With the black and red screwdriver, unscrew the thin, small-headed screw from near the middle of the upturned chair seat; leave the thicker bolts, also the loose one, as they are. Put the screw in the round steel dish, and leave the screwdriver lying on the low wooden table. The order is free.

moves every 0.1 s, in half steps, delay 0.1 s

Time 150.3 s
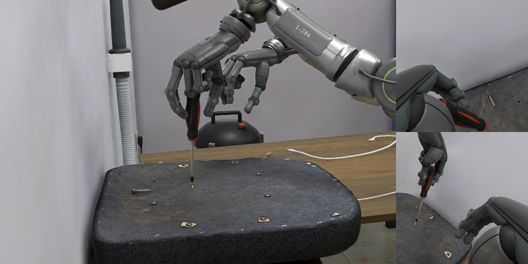C513 R518571635468587464422453458044t518524648i528586649m508586649r488548579l474547571e627578675 L492561573492600498596508526036t517471648i528417649m508417649r488451572l475453565e590550546

L481490507496608501500i500501500r500499504l500500502
L487490510497602503500r500500502l500500502
L489492511499596503500r500500502
L493494509500580504500l501500502
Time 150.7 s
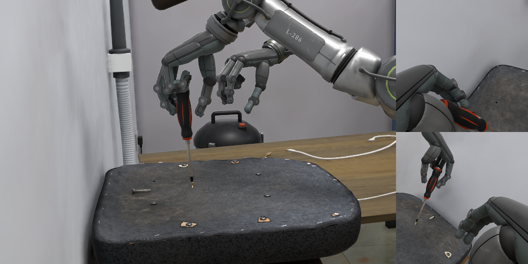C513 R518571635467587464422453458044t518524648i528586649m508586649r488548579l474547571e627578675 L488560574492600499592507461035t518470648i528418649m508418649r488452578l474454569e586545534

L496492506501550504500
L501494502
hold
hold
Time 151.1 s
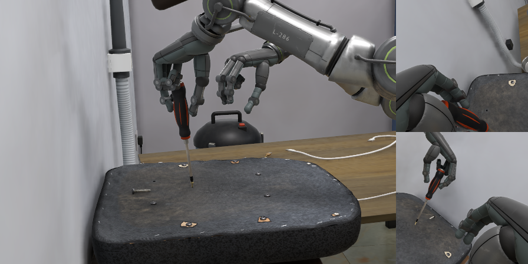C513 R518571635467587464422453458044t518524648i528586649m508586649r488548579l474547571e627578675 L487560576490599502572509431034t518470648i528418649m508418649r489452579l475454571e584538530

Li500502500m500501500
Lt500496500i500505500m500505500
Lt500492500i500508500m500508500
Lt500490500i500506500
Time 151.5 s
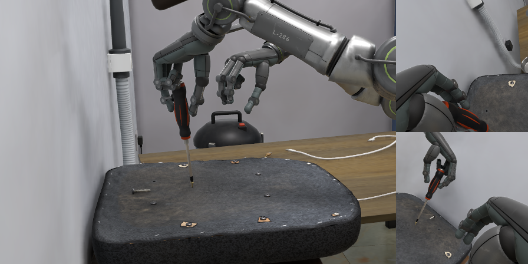C513 R518571635468587464422453458044t518524648i528586649m508586649r488548579l474547571e627578675 L487560576490599502572509431030t518469648i528421649m508421649r489452579l475454571e584538530

Lt500496500i500506500m500505500
Lt500494498i499504498m500504498r500500499
Lt501485495i498508497m499508496r500500497l500499497
Lt503474491i498511496m499512494r500500496
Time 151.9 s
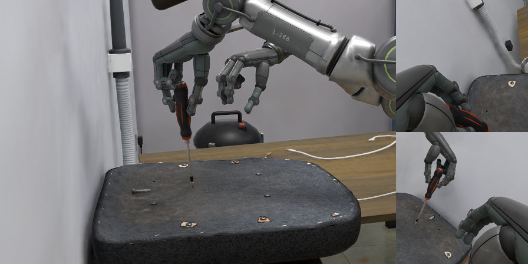C513 R518571635467587464422453458044t518524648i528586649m508586649r488548579l474547571e627578675 L487560576490599502572509431022t518465648i528426649m508425649r489452578l475454571e584538530

Lt502480493i499509497m499509496l501500497
L504500500t501484495i499507498m500508497r500500496l501499497
L504502500500498500500
L506504498502476499500r500500497l500500497
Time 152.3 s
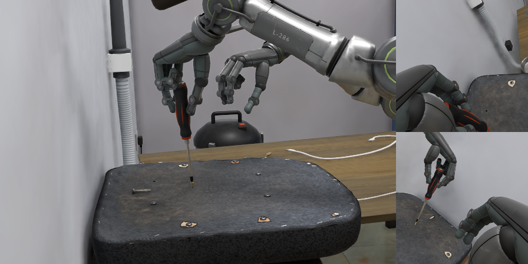C513 R518571635468587464422453458044t518524648i528586649m508586649r488548579l474547571e627578675 L487560576490599502572509431019t519463647i528427649m507425649r489452574l475452566e584538530

L508506493501446497500r500500497l500500497
L511508489503424497500t500482494i499508497m500510496r500499497
L514508488504408499500t501479493i498509497m500511495r499499497l500499497
L519508488506400498500t502477492i498510497m499513495r499499497
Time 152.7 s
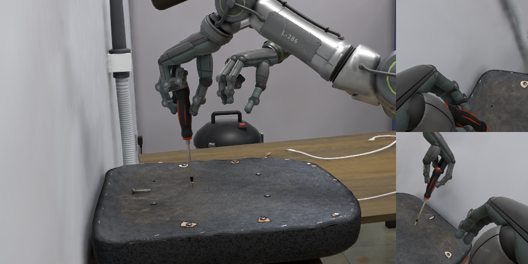C513 R518571635467587464422453458044t518524648i528586649m508586649r488548579l474547571e627578675 L488560574491600501590509456019t517463647i528428648m507424649r489452570l475452563e586544532

L522508491506392498500t503476492i498509497m499513495
L527508493506386500500r500499498l500499499
L529508497504382500500r500498498
L531508503503382501500
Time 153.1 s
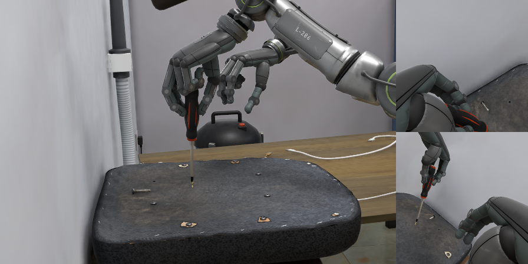C513 R518571635467587464422453458044t518524648i528586649m508586649r488548579l474547571e627578675 L492561573491600500598509519019t517463647i528428648m507424648r488451568l474451561e589550541

L531508507503390501500
L525508509501412502500
L519508510498436501500
L512508508497450499500
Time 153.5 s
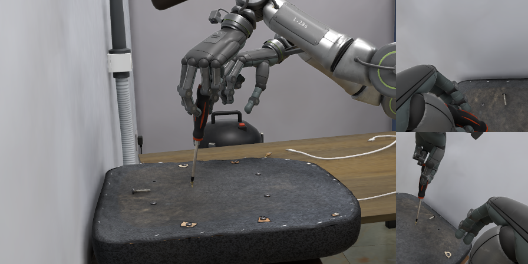C513 R518571635467587464422453458044t518524648i528586649m508586649r488548579l474547571e627578675 L496561574490599498569509572019t517463647i528428648m507424648r488449567l474451561e591544555

L512508508499456498500
L510506509499458498500
L511506506499460498500
L510506503499472498500
